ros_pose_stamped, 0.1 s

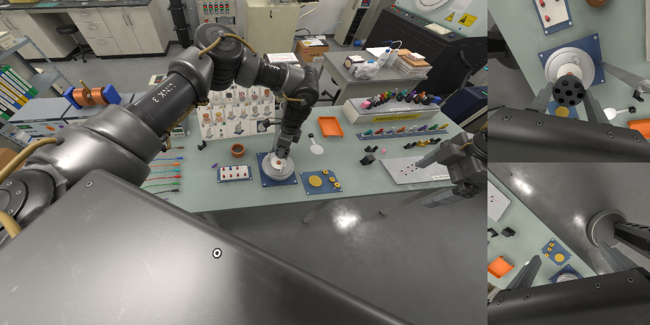R 480 -311 1181, 0 0 -100, -100 0 0, 110. L 570 57 1017, -1 0 -100, 100 0 -1, 56. Base. Camera 116 28 1547, 51 24 -82, 41 -91 0
right_pose: {position: {x: 0.4804, y: -0.3114, z: 1.1811}, orientation: {x: -0.708, y: 0.706, z: -0.001, w: 0.001}}
right_gripper: {position: 0.1100}
left_pose: {position: {x: 0.5702, y: 0.0572, z: 1.0170}, orientation: {x: -0.707, y: -0.707, z: 0.002, w: 0.002}}
left_gripper: {position: 0.0565}
base: {forward: 0.0000, left: 0.0000, turn_left: 0.000}

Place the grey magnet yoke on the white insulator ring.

right_pose: {position: {x: 0.4798, y: -0.3104, z: 1.1814}, orientation: {x: -0.708, y: 0.706, z: -0.001, w: 0.001}}
left_pose: {position: {x: 0.5721, y: 0.0570, z: 0.9915}, orientation: {x: -0.706, y: -0.708, z: -0.001, w: -0.001}}
left_gripper: {position: 0.0466}
base: {forward: 0.0001, left: 0.0000, turn_left: 0.000}
